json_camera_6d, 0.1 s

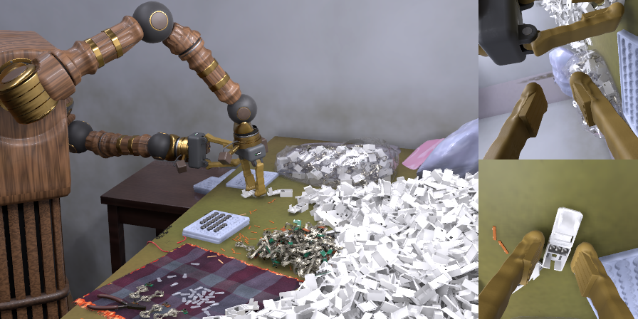R 41 70 1994, 16 91 38, -49 -26 83, 28. L -13 -13 2051, 93 10 -34, 1 95 32, 24. Camera 714, -1 -95 -31
{"right": {"position": [0.041, 0.070, 1.994], "rotation": [-0.858, 0.320, -0.402, -0.488, -0.263, 0.832], "gripper": 0.028}, "left": {"position": [-0.013, -0.013, 2.051], "rotation": [-0.360, 0.299, -0.884, 0.011, 0.948, 0.317], "gripper": 0.024}}

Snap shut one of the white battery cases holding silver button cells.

{"right": {"position": [0.042, 0.074, 1.997], "rotation": [-0.858, 0.323, -0.400, -0.487, -0.263, 0.833], "gripper": 0.028}, "left": {"position": [-0.013, -0.013, 2.051], "rotation": [-0.360, 0.299, -0.884, 0.012, 0.948, 0.317], "gripper": 0.024}}
